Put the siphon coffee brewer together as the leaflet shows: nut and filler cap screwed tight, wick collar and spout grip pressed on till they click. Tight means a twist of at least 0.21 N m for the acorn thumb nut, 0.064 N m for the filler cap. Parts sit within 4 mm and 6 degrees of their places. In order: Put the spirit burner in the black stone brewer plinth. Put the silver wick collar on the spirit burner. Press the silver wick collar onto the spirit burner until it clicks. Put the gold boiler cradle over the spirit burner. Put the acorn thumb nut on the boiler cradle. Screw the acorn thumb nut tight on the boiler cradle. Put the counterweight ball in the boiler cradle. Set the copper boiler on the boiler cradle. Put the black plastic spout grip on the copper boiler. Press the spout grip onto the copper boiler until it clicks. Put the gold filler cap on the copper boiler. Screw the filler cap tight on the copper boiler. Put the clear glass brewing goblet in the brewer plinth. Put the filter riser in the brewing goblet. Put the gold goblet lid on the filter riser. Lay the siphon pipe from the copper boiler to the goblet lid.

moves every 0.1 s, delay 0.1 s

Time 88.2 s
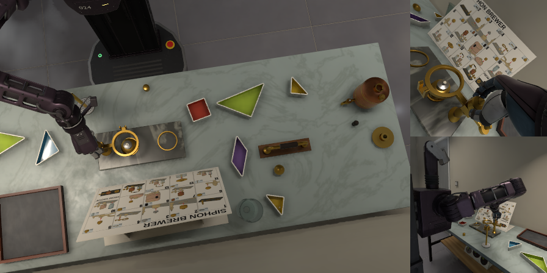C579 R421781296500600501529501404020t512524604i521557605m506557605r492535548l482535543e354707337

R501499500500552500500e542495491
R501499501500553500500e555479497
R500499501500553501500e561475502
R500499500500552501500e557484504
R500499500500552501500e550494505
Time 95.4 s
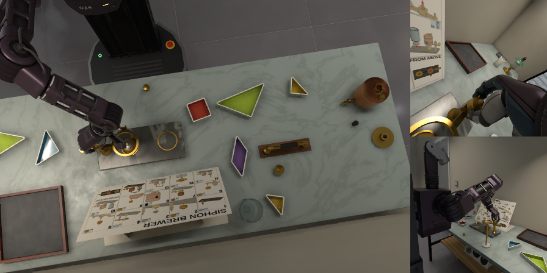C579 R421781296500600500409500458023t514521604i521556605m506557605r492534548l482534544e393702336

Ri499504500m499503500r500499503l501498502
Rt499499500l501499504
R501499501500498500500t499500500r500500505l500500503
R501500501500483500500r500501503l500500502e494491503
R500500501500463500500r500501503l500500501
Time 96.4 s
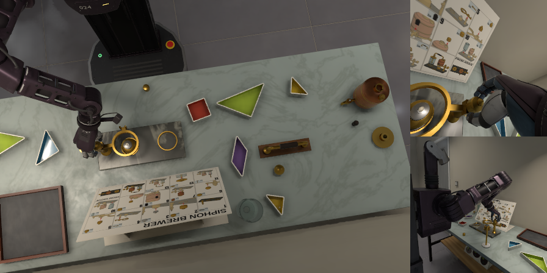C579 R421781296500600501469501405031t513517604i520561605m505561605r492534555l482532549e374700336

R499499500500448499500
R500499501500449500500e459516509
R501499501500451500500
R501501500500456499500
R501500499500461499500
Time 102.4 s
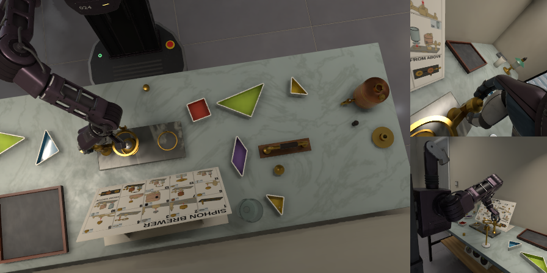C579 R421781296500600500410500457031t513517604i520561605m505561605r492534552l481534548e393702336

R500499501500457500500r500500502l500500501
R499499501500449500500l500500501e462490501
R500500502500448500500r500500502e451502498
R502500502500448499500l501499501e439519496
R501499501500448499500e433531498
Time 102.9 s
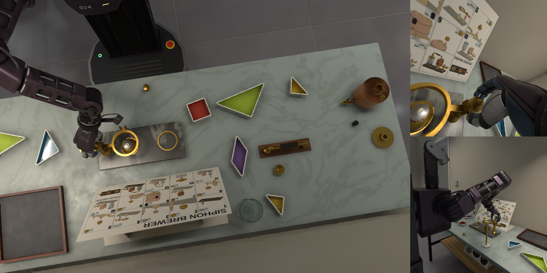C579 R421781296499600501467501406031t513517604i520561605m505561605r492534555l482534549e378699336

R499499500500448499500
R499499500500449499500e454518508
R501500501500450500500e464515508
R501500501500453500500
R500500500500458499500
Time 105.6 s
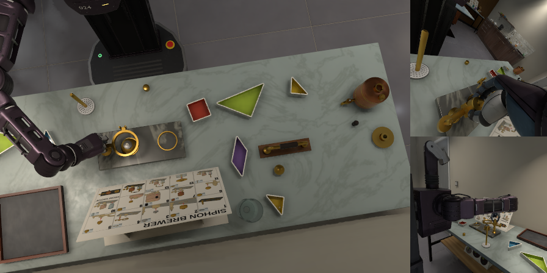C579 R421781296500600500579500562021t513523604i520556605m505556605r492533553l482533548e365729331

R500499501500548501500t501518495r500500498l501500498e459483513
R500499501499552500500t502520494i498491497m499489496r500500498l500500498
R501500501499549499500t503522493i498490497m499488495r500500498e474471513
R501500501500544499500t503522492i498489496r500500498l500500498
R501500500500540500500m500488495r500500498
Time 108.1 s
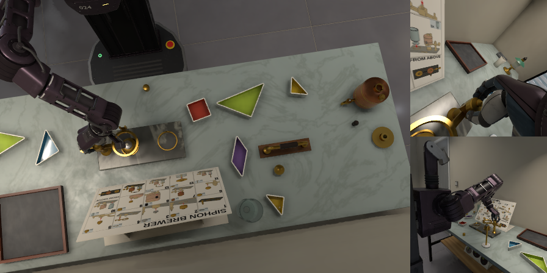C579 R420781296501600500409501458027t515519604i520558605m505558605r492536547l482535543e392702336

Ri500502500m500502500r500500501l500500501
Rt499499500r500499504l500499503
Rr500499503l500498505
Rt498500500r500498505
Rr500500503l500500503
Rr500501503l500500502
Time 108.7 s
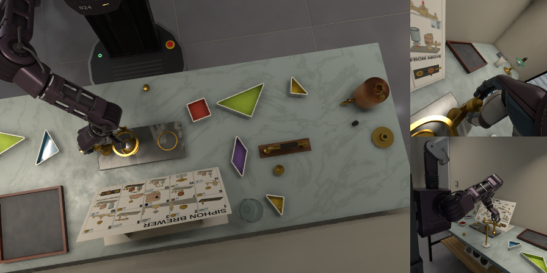C579 R421781296501600500409501458031t514517604i520560605m505561605r492535551l482533547e392702336

Ri500501500m500501500r500500502
R502500501l501500501
R502501501500500501500l501500501
R502501501500489501500r500499501
R501500500499471501500l500500501e488487504
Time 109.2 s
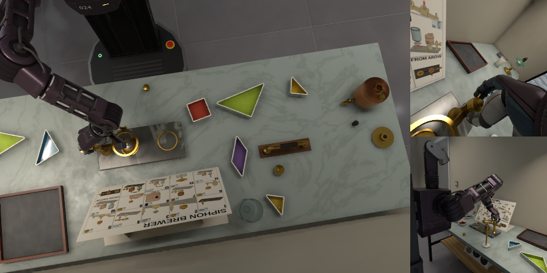C579 R421782296500600500410500457032t513517604i520561605m505562605r492534554l482533549e393702336

R500499501499458500500
R500499503500453500500e459497498
R501499502501453500500e450506495
R500500500500454499500e446514496
R501500501500454499500e443523498
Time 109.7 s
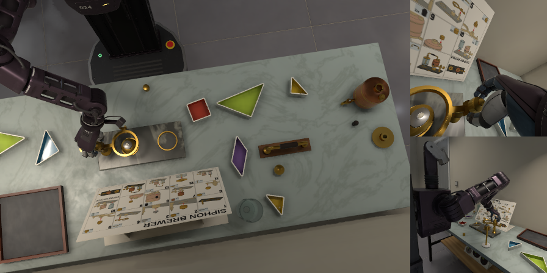C579 R421782296499600500458500409032t513517604i520561605m505562605r492534555l482533550e378700336

R501499501500454499500e446527501
R500499500500454500500
R500500500500454500500e462515508
R500500501499466499500
R500499500499484499500
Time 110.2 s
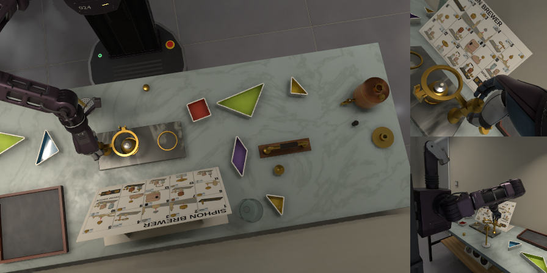C579 R421782296499600500539501408032t513517604i520561605m505562605r492534555l482533550e354709337

R501499500500496499500
Rt500501500m500498500
Rt500505500i499490500m500495500
Rm500495500
Rt500499500i500496500m500495500
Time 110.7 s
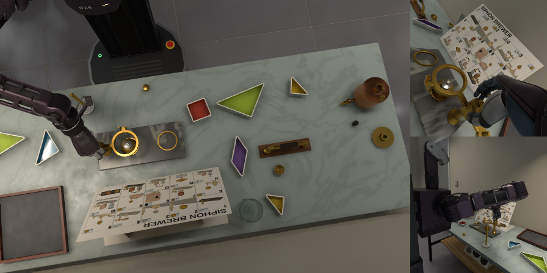C579 R421782296501600500552499415029t513518604i520560605m505560605r492534555l482533550e351710338

Rt500499500i500499500m500495500
Rt500501500m500499500
Rt501514497i499493499m500495498r500500499l500500499
Rt502522494i499490497m500492496r500500497l501500498
hold
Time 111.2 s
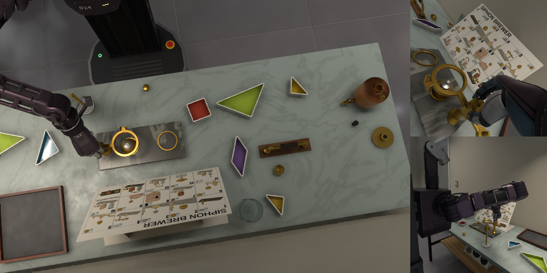C579 R421782296501600500552499414021t513520604i520553605m505554605r492534555l482533550e351710338

R500500501500507501500t501522493i498489496m500491496l501500498
R500499501500519501500t502526490i498487495m499489495r500500498l500500498
R501499501500527500500r500500498
R501499501500529500500m499488495r500500498l500500498
R500499501500529500500r500500498
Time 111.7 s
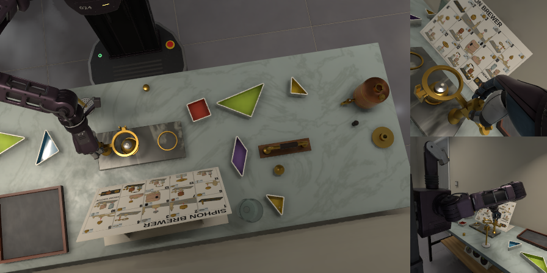C579 R421782296500600500527500404018t511522604i521552605m505555605r492533551l482533547e354711336

R500499500500529501500e522497494
R500500501500529501500t507529488i497486494m499485493r500501498l500501498
R500499501500529500500t509532486i496485494m499483492e528491496
R500499501500529500500t510534484i496484493m499482491e533485498
R499499502500529501500t512534484r500501499l500501499e536480501
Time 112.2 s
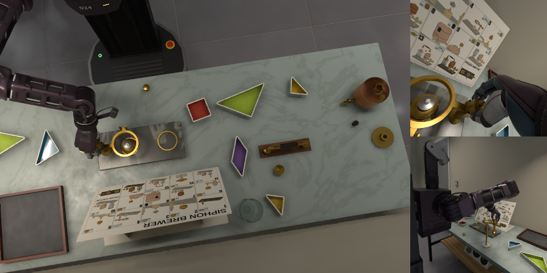C579 R422782296501600500475500403018t507523604i520551604m505555605r492534548l482534544e365710333

R498499502500530501500e536484502
R498499502500530500500t514534484l500501499e535485504
R498499503500530500500e532492503
R498499503501530500500t517534484i497486494m499480490r499501499e530496503
R498499503501530501500e527499503
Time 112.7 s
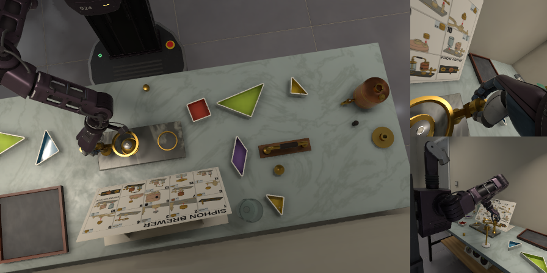C579 R422782295500600499430500428015t503525603i521549604m505557605r492535548l482535543e383702334

R498499503500530501500t519531486e527501503
R498499503500523500500t511515496i497494498m495488496e521500503
Rt502499500i499502500m497498500r501499500
Rt503496501i500504500m497501500
Rt504494501i500507501m499503500
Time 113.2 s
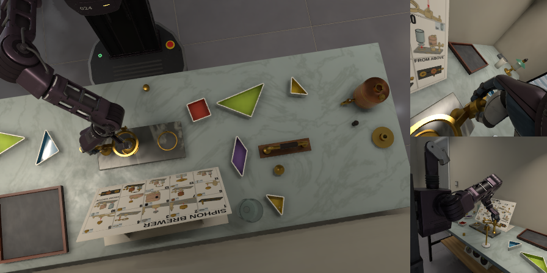C579 R422782295500600499410500457015t499525602i522547604m508559606r492535547l482535543e394702336

R498499504501501500500t506491501i499513501m499506499r500500502l500499502
Rt509492502i499512501m498505500r500499503l500499503
Rt508496501i497511500m498500500r499499506l500498505
Rt506500501i498503500l500499503
R501500500500490500500l500500502
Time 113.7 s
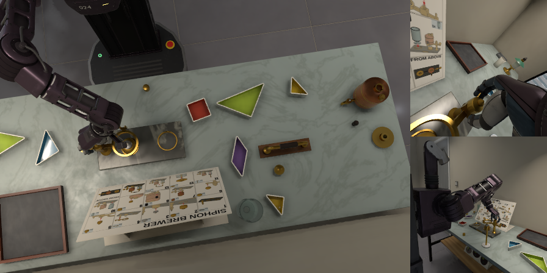C579 R421782296500600500409500458036t510515604i521564605m506563605r492534552l482533547e394702336

R500500501500473500500i500498500r500500502l501500501
R499499502500462500500r500500502l501500501
R500499502500458500500t501500500l500500501e466495499
R501499501500458500500l500500501e458504496
R501500500500458499500r500500501l500500501e454510496
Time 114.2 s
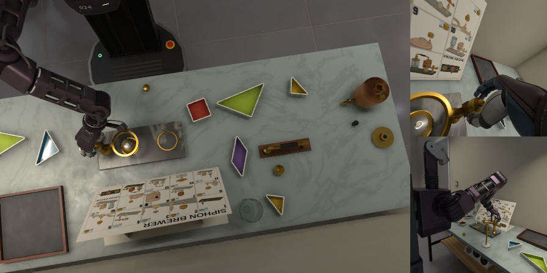C579 R421782296499600500445500416033t512517604i520562605m505562605r491534555l482533549e385698336

R500500501500469499500e464510498
hold
R501499501499497500500
Rt500501500m500499500l500499501
Rt500510500i500489500m500495500
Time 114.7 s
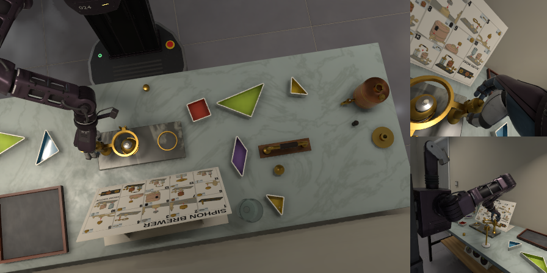C579 R421782296500600499478499402033t513517604i520562605m505562605r491534556l482533549e371702335

Rm500495500
Rt500504500i499496500m500495500
Rt500498500i499499500m500495500
Rt500501499m500497500
R501500501t501518495i499491498m500494497r500500499l501501499
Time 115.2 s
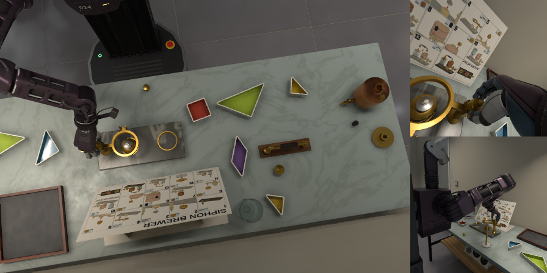C579 R421782296500600499478499403023t513520605i520555605m505556606r491534556l482532550e371702335

Rt503531488i498486495m499489494r500500497l501500498
hold
R501499501500508500500t503528489m499488495l501500498
R500499500500520500500i498487495m500488495r500500498l501500498
R500499500500528500500t504530488i498486495m500486495r500500498
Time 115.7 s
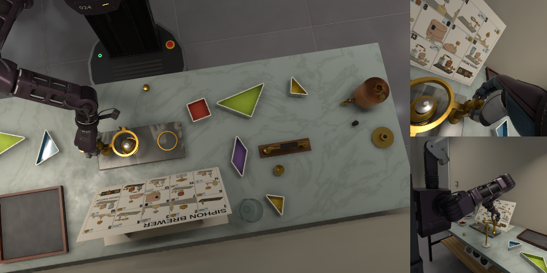C579 R421782296500600500470500405019t512523604i520553605m504556605r492533553l483533548e372702335

R500499501500531500500t506533485i498485494m500484493r500500498l500500498e529497500
R499499501500532501500t510536482i498484493m499482491r500500498l500500498
R499499502500532501500i497485494m499481491r500500498e531497503
R499499502500532500500t515536482m498480490r500500498l500501498e530498504
R499499502500532500500t517535482r500501498e529499504
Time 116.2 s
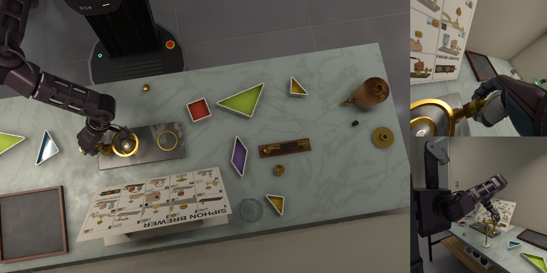C579 R422782295500600500425500434016t503525603i521550604m506557605r492533550l482533545e385702335

R498498503500525500500
R498498504t523532485i497488495r500501499l500501499
Rt525531485i497489495m502481491r500501499
Rt526530487i497491496m502482492
Rt523527489i497492496m501486494
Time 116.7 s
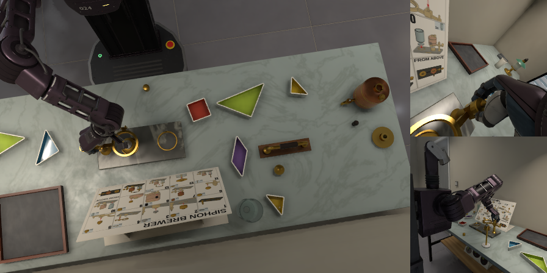C579 R422782295500600499410500456014t500526602i521548604m505557605r492535548l482534543e393702336

Rt513513498i498496499m498493498
Rt499500500i500499500m498499500
Rt499497500i500502500m498501500
Rt500496500i500504500m499503500
Rt505490500i500511500m500508499r500500502l500500501
R499499502500501500500t510491501i500512500m501507499r500499503l500499503
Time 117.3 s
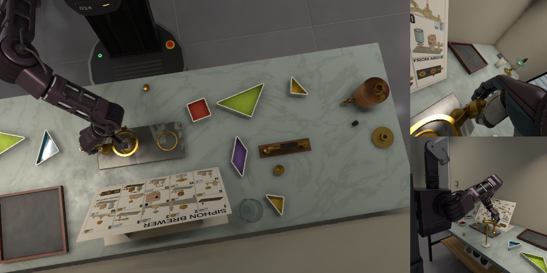C579 R421782295500600500410500457020t499523602i522552605m504560606r492535548l482534543e393702336

Rt510495502i498511501m501501500l500499502
Rt508499502i498504501m501497500r500499505l500499504
hold
Rt503501500l501499503
Ri500499500r500500502l501500502
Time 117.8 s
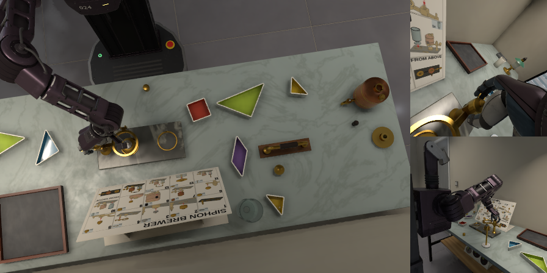C579 R421782296500600500409500458035t511516604i520563605m505563605r492533553l482533548e393703336

hold
R501499501l500500501
R501494501e503494503
R501486501t500498500i500502500m500501500e503487506
R501478502500499500500t500493500i500506500m500506500e501482508
R500473502500498500500i500506500e499480509
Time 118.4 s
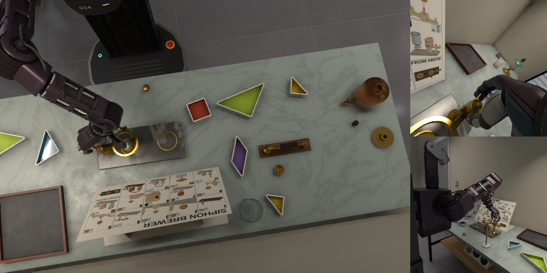C579 R421778296500600500409500458035t512516604i520563605m505563605r492533555l482533550e394700337

R500476501500494500500e497482509
R500482501500490500500
R501487501500486501500
R501490501500484500500
R500493501500483500500
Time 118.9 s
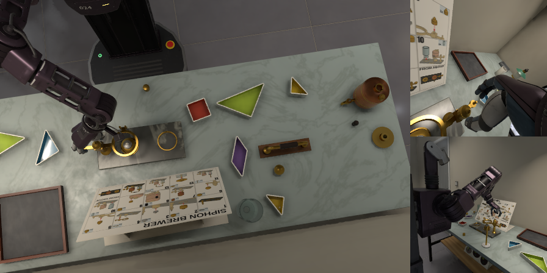C579 R421768296500600500418499443046t512510604i520568605m505568605r492533555l482533550e391691341

R500495501500483500500
R501496501500482500500
R501498502500482500500
R501500502500484500500e483501498
R501501501500486500500
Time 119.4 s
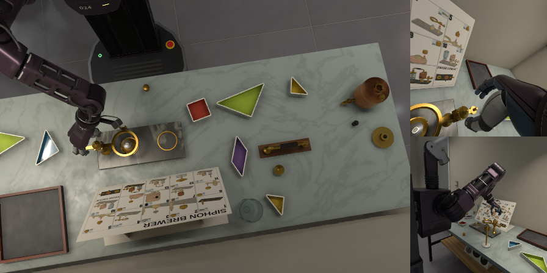C579 R421767296500600500440500420046t512510604i520568605m505568605r492533555l482533550e384688342

R500503500500489500500
R500504501500492500500
R501504501500495500500
hold
R501500501
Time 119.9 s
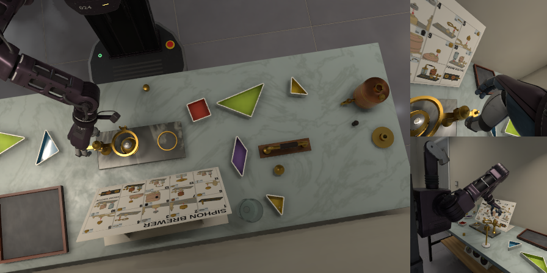C579 R421768296500600500453500412046t512510604i520568605m505568605r492533555l482533550e379689341

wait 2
B500502500
B501508499
B502516497
B503524495
B504531494
